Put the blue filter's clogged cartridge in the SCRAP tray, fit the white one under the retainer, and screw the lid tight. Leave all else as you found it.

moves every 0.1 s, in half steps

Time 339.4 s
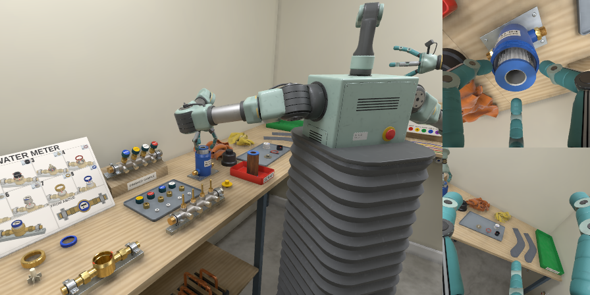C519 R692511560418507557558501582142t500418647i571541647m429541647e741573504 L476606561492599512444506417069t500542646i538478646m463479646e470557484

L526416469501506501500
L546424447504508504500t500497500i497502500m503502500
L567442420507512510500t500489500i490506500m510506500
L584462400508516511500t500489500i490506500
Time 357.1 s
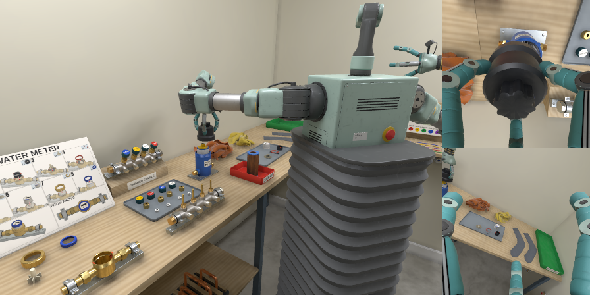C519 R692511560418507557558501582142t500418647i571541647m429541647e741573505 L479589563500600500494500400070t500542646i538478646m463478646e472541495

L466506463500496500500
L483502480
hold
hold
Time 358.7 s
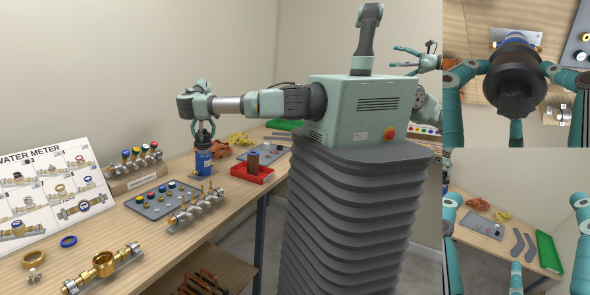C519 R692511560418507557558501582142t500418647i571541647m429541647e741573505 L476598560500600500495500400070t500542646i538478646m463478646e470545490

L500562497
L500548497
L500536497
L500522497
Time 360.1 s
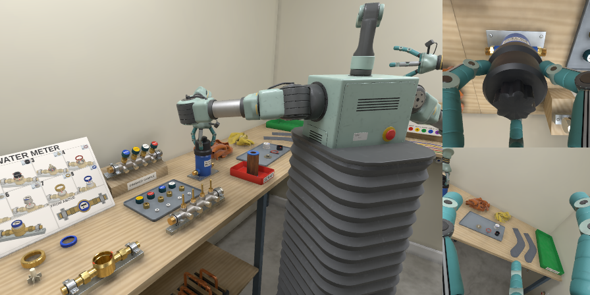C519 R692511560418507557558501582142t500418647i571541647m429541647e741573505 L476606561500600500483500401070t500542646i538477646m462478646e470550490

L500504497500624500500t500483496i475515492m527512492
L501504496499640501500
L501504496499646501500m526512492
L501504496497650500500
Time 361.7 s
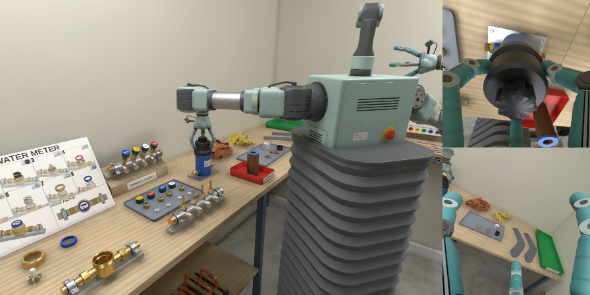C519 R692511560418507557558501582142t500418647i571541647m429541647e741573505 L476607561500600501505499600070t500543646i538479646m463479646e469540490

L499504493499650501500
L499504493499650501500
L499504493499650501500
L497504494499650501500
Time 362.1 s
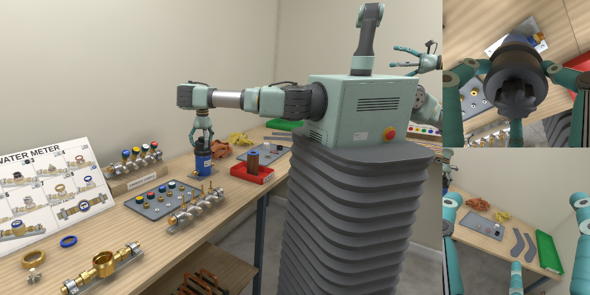C519 R692511560418507557558501582142t500418647i571541647m429541647e741573505 L476607561500600501573500568071t500543646i539479646m463478646e470537490

L497504494499650501500
L499504496499652501500
L499504496500652500500
L499504496500644500500
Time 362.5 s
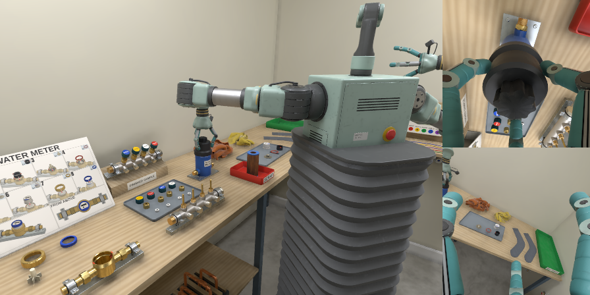C519 R692511560418507557558501582142t500418647i571541647m429541647e741573505 L476607561500600500600500498071t500542646i539479646m463478646e470535491

L499502496500608500500
hold
hold
L499502496500512500500i472514491m527513492
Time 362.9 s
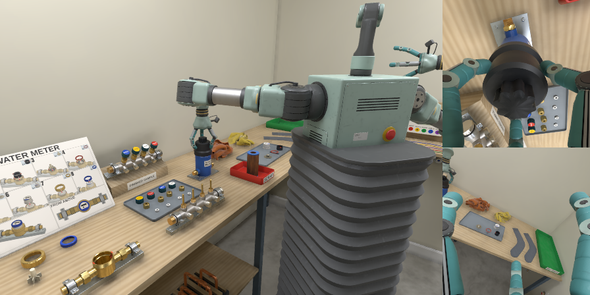C519 R692511560418507557558501582142t500418647i571541647m429541647e741573505 L476607561500600500593500463071t500542646i539479646m463478646e470534491

hold
hold
hold
L499504496500496500500t500485497i479511495m521510495
L499504496500486500500t500495499i493504499m507504499
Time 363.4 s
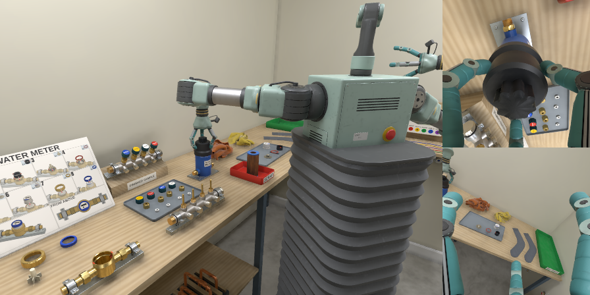C519 R692511560418507557558501582142t500418647i571541647m429541647e741573505 L476607561500600500592500461071t500542646i538478646m463478646e470534491

L499502496500450500500t500501500i501500500m499500500
L499502496500410500500t500502500i501499500m498499500
L499502496500376500500t500503500i502498500m498499500
L499502496500360500500t500503500m498499500
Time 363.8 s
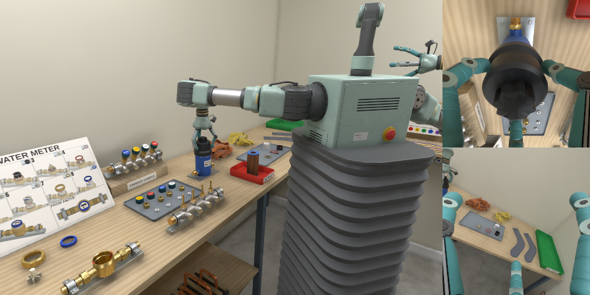C519 R692511560418507557558501582142t500418647i571541647m429541647e741573505 L476607561500600500600500495076t500545646i541477646m460477646e470535491

L499500496500354500500i501498500
L500496497500352500500t500502500i500499500
L500496497500350500500
L500496497500350500500m499500501
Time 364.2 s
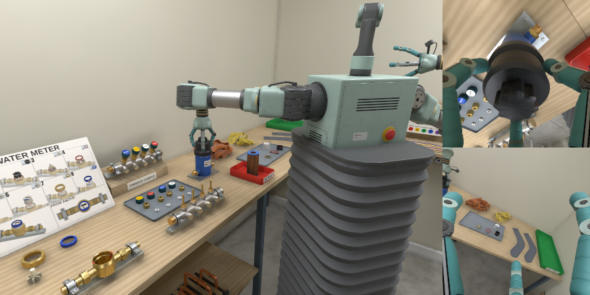C519 R692511560418507557558501582142t500418647i571541647m429541647e741573505 L476607560500600500576500565079t500548646i542476646m459476646e470538490

L500496497500350500500t500501501
L500496497500350500500
L499496499500350500500
L500496497500352500500
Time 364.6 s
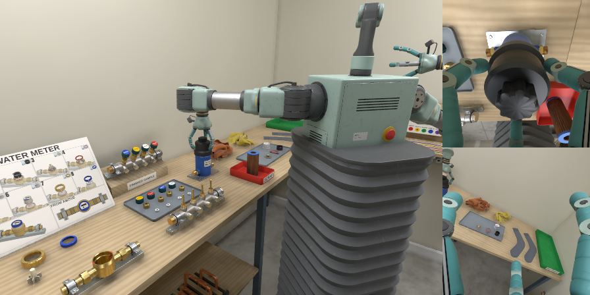C519 R692511560418507557558501582142t500418647i571541647m429541647e741573505 L476607560500600500508500600081t500549647i542476646m458476647e469540490

L499496499500352500500
L500496497500352500500
L500496497500350500500
L500498497500350500500
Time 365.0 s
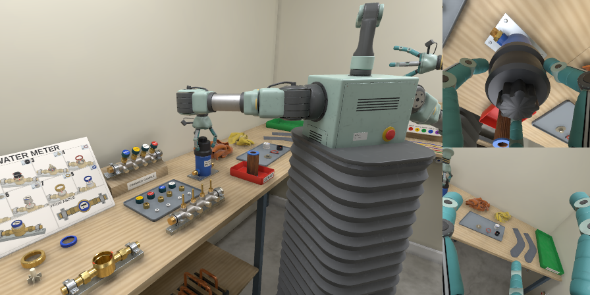C519 R692511560418507557558501582142t500418647i571541647m429541647e741573505 L476607560500600500437500577081t500549647i542476646m458476647e470542490

L500498497500350500500
L500498497500352500500
L499496499500352500500
L500496497500352500500e503512506
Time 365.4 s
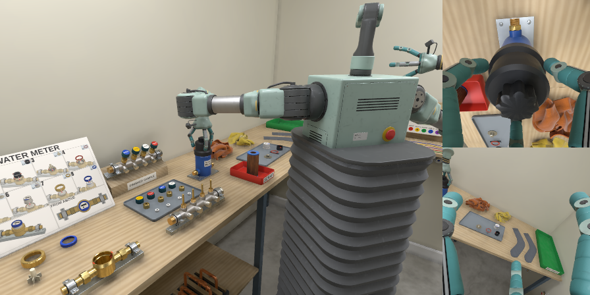C519 R692511560418507557558501582142t500418647i571541647m429541647e741573505 L476607560500600500401500511081t500549647i542476646m458476647e470545490

L501496499500350500500
L500498497500350500500
L501498499500350500500
L500496497500352500500
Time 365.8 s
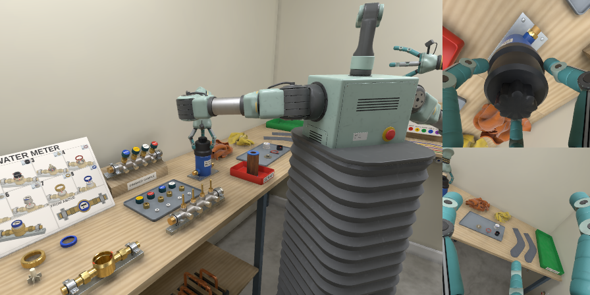C519 R692511560418507557558501582142t500418647i571541647m429541647e741573505 L476607560500600500421500438081t500549647i542476646m458476647e470547490

L499496499500352500500
L499496499500358500500t500496500i496502501m504502500
L500498497500398500500t500495500i496503501
L500498497500452500500t500495500m504502500
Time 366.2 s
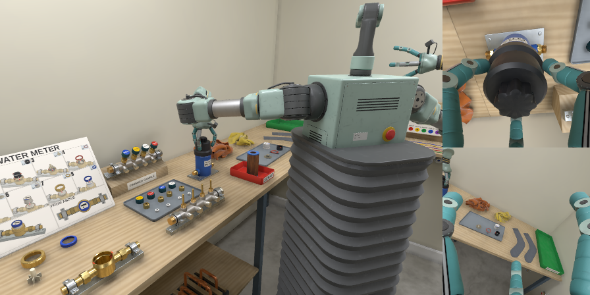C519 R692511560418507557558501582142t500418647i571541647m429541647e741573505 L476606561500600500482500402076t500546647i539477647m460477647e470550490

L500498497500526500500t500495500i496503500m501500500
L500498497500586500500t500494499i492504499m508505499
L500498497500628500500t500483496i478513494m523514494
L500498497500650500500t500473492i466520486m535520486
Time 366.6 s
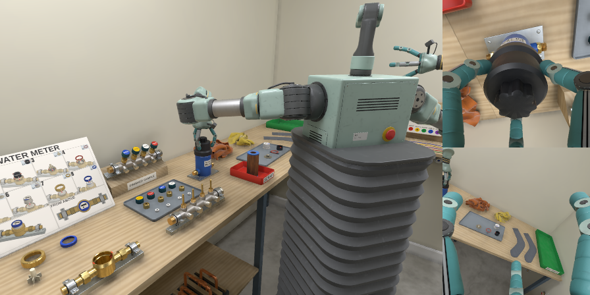C519 R692511560418507557558501582142t500418647i571541647m429541647e741573505 L476607561500600500458500409071t500542647i537478647m461478647e470549490

L500498497500658500500t500475492i469519487m534518487
L500498497500660500500t500479494i473517490m530515490
L500498497500660500500t500482495i477515492m526513492
L500498497500662500500t500484496i479513493m523511493
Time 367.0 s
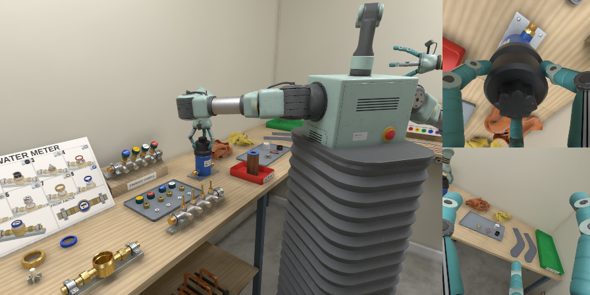C519 R692511560418507557558501582142t500418647i571541647m429541647e741573505 L476607561500600500405500468069t500542646i536479647m462479647e470546490

L500498497500662500500t500485497i481512494m522510494
L501498496500662500500t500486497i482511495m521510495
L501498496500662500500m521509495
L501498496500660500500t500486497i483511495
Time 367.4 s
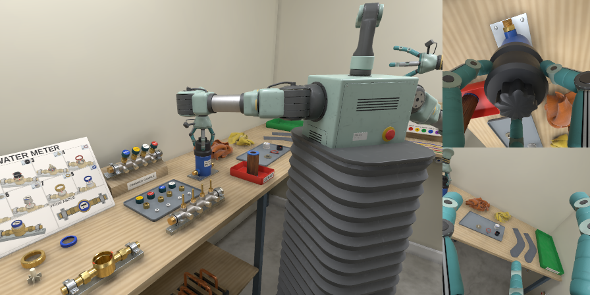C519 R692511560418507557558501582142t500418647i571541647m429541647e741573505 L476607561500600500413500549070t500543646i537479647m462479647e470543490

L501498496500660500500
L501498496500660500500
L501498496500662500500t500485496i481511494m521509494
L501498496500662500500
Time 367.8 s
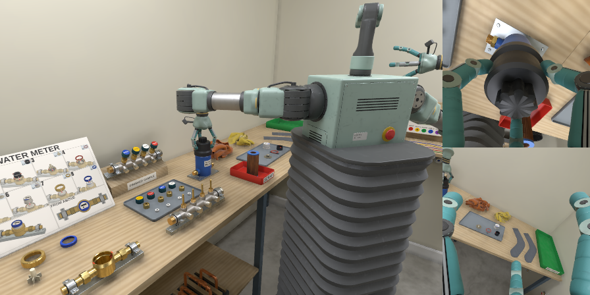C519 R692511560418507557558501582142t500418647i571541647m429541647e741573505 L476607561500600500478500597070t500543646i537480647m463479647e469540490

L501498496500662500500
L499496496500662500500t500483496i479511494m521509494
L499496496500662500500t500482496i478511493m523510493
L499496496500662500500i477512493
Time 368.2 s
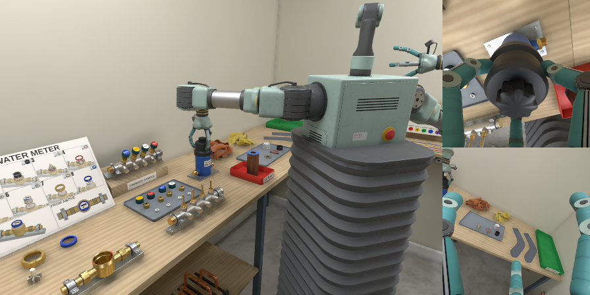C519 R692511560418507557558501582142t500418647i571541647m429541647e741573505 L476607561500600500558500582069t500543646i538480647m463479646e470538490

L499498496500660500500
L500496494500660500500
L500498497500660500500i477511493m522511494
L500496497500654500500
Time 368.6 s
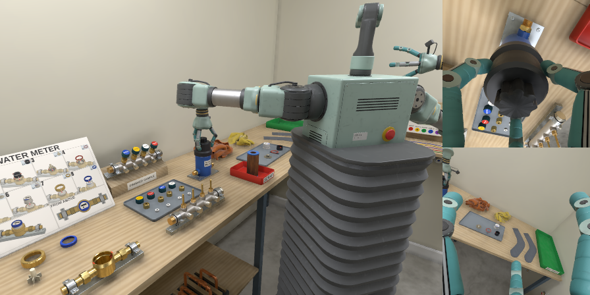C519 R692511560418507557558501582142t500418647i571541647m429541647e741573505 L476607561500600500599500513069t500543646i538480647m464478646e470536491

L500496497500616500500
hold
L499496496500532500500t500484497i478511494m521511494
hold
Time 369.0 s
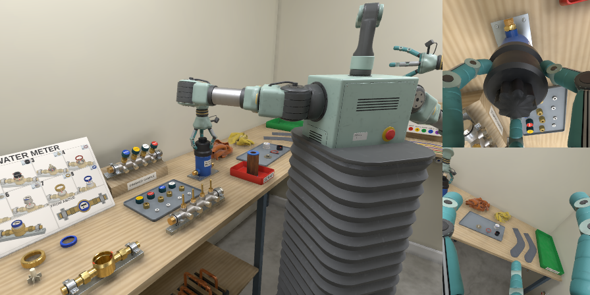C519 R692511560418507557558501582142t500418647i571541647m429541647e741573505 L476607561500600500593500464069t500542646i538479647m463478646e470534491

hold
hold
Lt500485496i480511494m520510494
Lt500489498i484508497m515508497
L499496496501494501500t500496499i495503499m505503499
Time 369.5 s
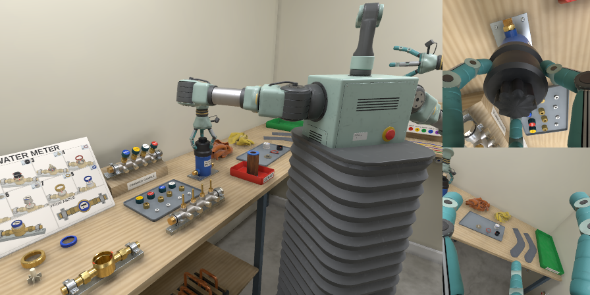C519 R692511560418507557558501582142t500418647i571541647m429541647e741573505 L476607561500600500593500462070t500543646i538479647m463478646e470534491

L499496496501484501500t500501500i500499500m499500500
L499498496500444500500t500502500i501499500m498499500
L500498497500402500500t500503500i502498500m497499500
L500498497500368500500t500504500i502498500m496498500
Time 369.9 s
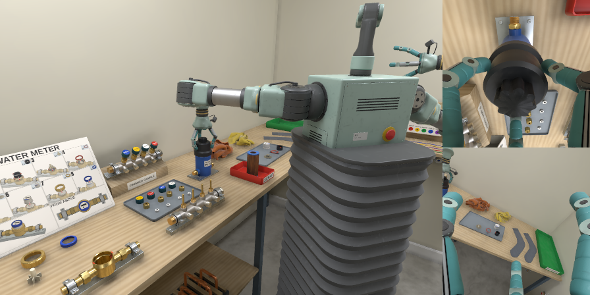C519 R692511560418507557558501582142t500418647i571541647m429541647e741573505 L476607561500600500600500491076t500546646i542478647m461477647e470535491

L500498497500350500500i502498500
L500498497500342500500m498499500
L500498497500340500500i500499500
L500498497500340500500
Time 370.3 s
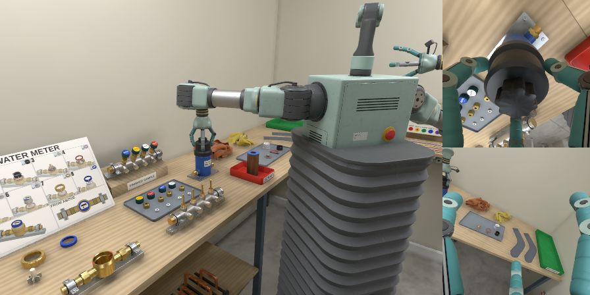C519 R692511560418507557558501582142t500418647i571541647m429541647e741573505 L476607560500600500576500565080t500548646i542477647m459475647e470537491

L500498497500340500500
L500498497500338500500i500499500
L500498497500338500500
L500498497501338501500
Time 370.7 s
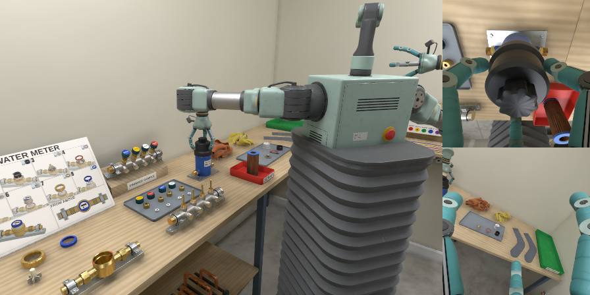C519 R692511560418507557558501582142t500418647i571541647m429541647e741573505 L476607560500600500502500600081t500548646i542476647m459475647e470540490

L499498499501338501500e501514501
L500498497500340500500
L500496497500340500500
L500496497500340500500
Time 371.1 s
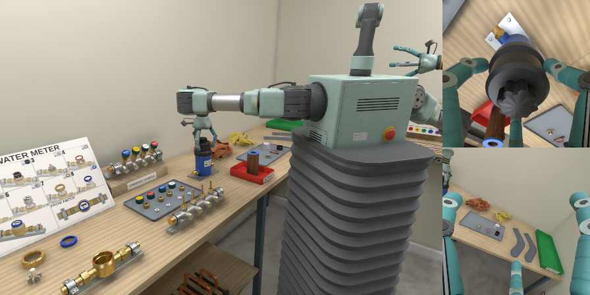C519 R692511560418507557558501582142t500418647i571541647m429541647e741573505 L476607560500600500428500569081t500548646i542476647m459475647e470542490

L500498497500338500500
L501498499500338500500
L500498497500338500500
L501498499500340500500
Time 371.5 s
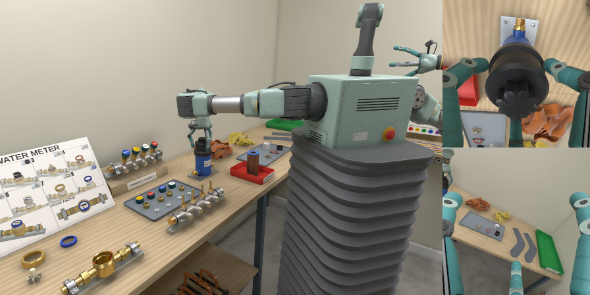C519 R692511560418507557558501582142t500418647i571541647m429541647e741573505 L476607560500600500400500493081t500548646i542476647m459475647e470545490

L499498499501340501500
L500498497501340501500
L500498497501338501500
L500498497500338500500
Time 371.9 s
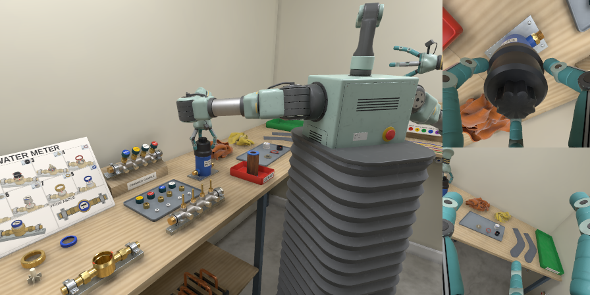C519 R692511560418507557558501582142t500418647i571541647m429541647e741573505 L476607560500600500438500421081t500548646i542476647m459475647e470548490

L500498497501346499500t500496500i496502500m503503500
L499498499501390499500t500495500m504503500
L500498497500446500500t500495500i496502500
L500498497500520500500t500495500i496503500m500501500
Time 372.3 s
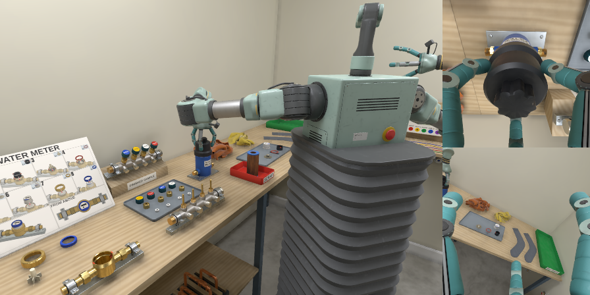C519 R692511560418507557558501582142t500418647i571541647m429541647e741573505 L476607561500600500488500401074t500544647i540477647m461477647e471551490

L500498497500580500500t500494499i492504499m507505499
L500498497500620500500t500483496i477513493m523514493
L499498499500640500500t500472491i465521485m537520485
L500498497500648500500m537519485
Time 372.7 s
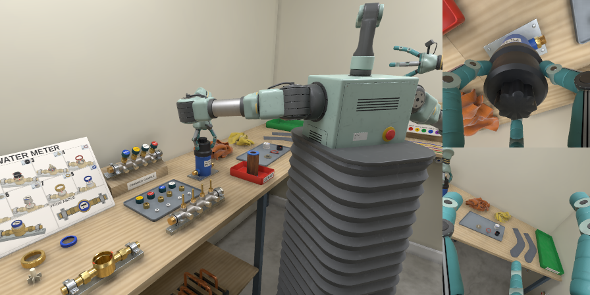C519 R692511560418507557558501582142t500418647i571541647m429541647e741573505 L476607561500600500436500423069t500542646i536478646m462479646e470549490

L500496497500650500500t500476493i470518488m533517488
L500496497500650500500t500479494i473516490m529515490
L500496497500650500500t500481495i476515492m527513492
L500496497500652500500t500482496i477514493m526512493
